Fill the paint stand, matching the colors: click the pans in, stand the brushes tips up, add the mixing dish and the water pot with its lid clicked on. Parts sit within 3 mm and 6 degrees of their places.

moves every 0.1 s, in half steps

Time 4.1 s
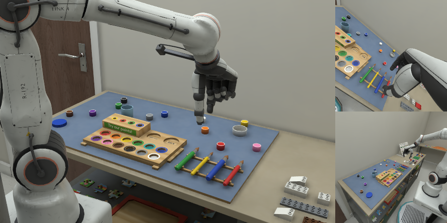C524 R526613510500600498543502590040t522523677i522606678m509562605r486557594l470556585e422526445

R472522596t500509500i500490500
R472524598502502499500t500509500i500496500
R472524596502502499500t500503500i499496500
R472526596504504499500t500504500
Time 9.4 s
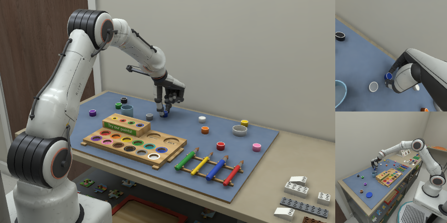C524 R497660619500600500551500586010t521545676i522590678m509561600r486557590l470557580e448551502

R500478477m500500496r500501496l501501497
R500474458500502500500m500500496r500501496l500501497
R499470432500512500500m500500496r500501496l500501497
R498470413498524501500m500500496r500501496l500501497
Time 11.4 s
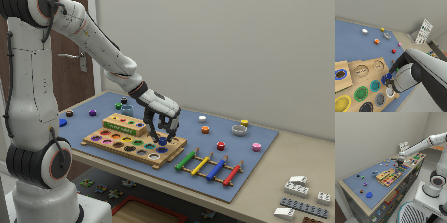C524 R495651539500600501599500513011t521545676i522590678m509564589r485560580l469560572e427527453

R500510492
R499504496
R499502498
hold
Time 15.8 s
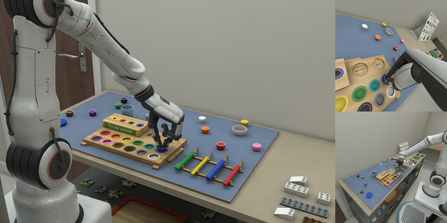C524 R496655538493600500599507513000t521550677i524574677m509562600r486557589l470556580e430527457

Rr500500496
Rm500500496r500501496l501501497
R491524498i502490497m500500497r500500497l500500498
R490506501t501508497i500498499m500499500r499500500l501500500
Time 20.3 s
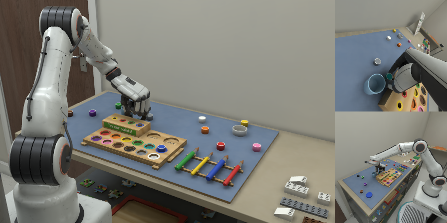C524 R469658596500600500598500478011t521543676i522588678m509561598r486557587l470557578e428550505

R503448489500498500500m500500496r500501496l500501497
R508428471500494500500m500500496r499501496l500501497
R515418450500488500500t502514496m500500496r499501496l500501497
R521424429500484500500m500500496r499501496l500501497
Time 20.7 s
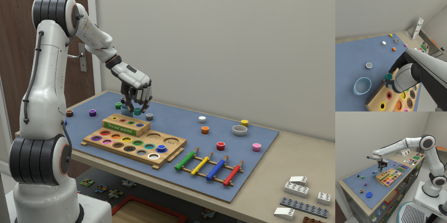C524 R470644590500600500599500483010t521543676i522588678m510561593r486558583l470558575e428541495

R525442414500482500500
R530466404500482500500m500502498r500502498l500501499
R531482399498480501500
R531502397498482501500m500502498r500502499
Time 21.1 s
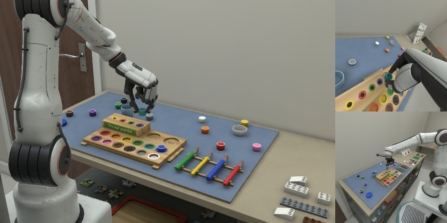C524 R477636567500600501600500500011t521543676i522588678m510563590r486560580l469560572e428530471

R531518397500482500500
R529536406499484498500
R525550416498486499500
R517552443
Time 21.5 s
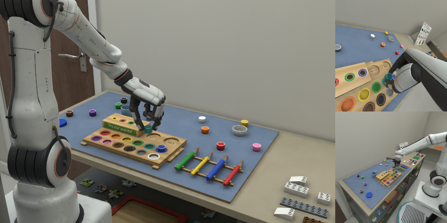C524 R483645547499600500599501512012t521543676i522588678m510564589r486561580l469560572e426527455

R509548466499498498500
R504536484
R502522493
R501512498500500500500
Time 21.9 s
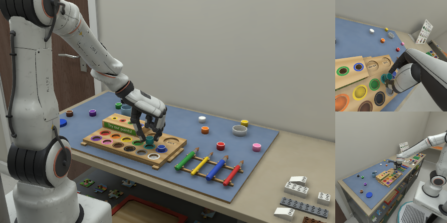C524 R484652544500600500599500513012t521543676i522588678m510564589r486561580l469560572e427527456

R499506498
hold
hold
hold
R500504500
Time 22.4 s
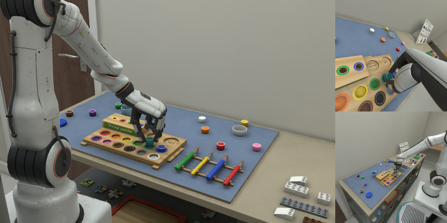C524 R484653544500600500599500513012t521543676i522588678m510564589r486561580l469560572e427527456

R500508500
R498510501
R498508501
R499506498
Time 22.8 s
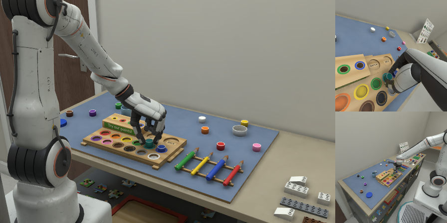C524 R483655545500600500599500513012t521543676i522588678m510564589r486561580l469560572e427527458

R501506498t502510497i501490497
R501504498t500504499i500497499
R499502498t500499500i500501500
Rt500499500i500501500
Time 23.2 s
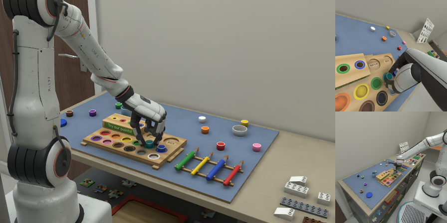C524 R483656545500600500599500513014t521542676i522590678m510564589r486561580l469560572e428527458

Rt500498500i500501500
Rt500498500i500502500
Rt500497500i500503500
Rt500498500m500500501r500500501l500500501
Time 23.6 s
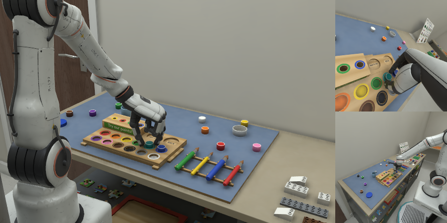C524 R483656545500600500599500513018t521539676i522593678m510564589r486561580l469560572e428527458

Ri500502500m500499507r500498506l500500504
R502490499m499499508r500498505l501497507
R502482499t500498500i500502500m499499506r500498509l500498504
R504480499499500502500m500497507l501497506
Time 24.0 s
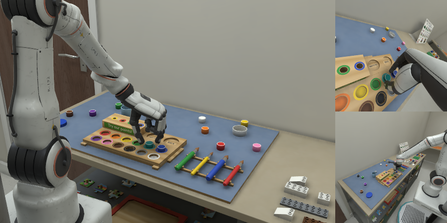C524 R484654545500600500599500513020t521538676i522595678m509562597r486558588l469557579e427527457

R506484498500500506500t500502500i499497500m500499509r500499507l501498506
R506486500499500511500t500505500i499495500
R506490500498500513500i500494500
R504494499499500511500t500504501i501494500
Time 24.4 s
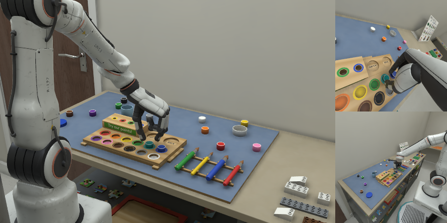C524 R484652545492600499599508513013t521542676i522591678m509561605r486557593l470555584e428527456

R502496499t500503501i501494500
Rt500504500i500494500
R499500498t500506500i500494500
R499504498t500506500i501494500
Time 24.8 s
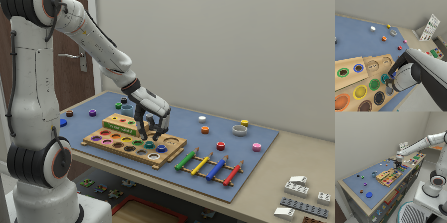C524 R484652545491600499599509513004t521547677i522583679m509562605r486557593l470555584e428527456

R499504498t500505500i501495500
R499504498t500506500
R499506498t500505498i500495498
R500510500t500503500i500499500
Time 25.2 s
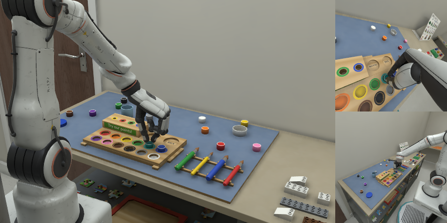C524 R484653545491600499599509513000t522554677i523578678m509562605r486557593l470555584e428527457

R502514499i500501500
R501520498
R499524496
R499530496t500501499i499503501
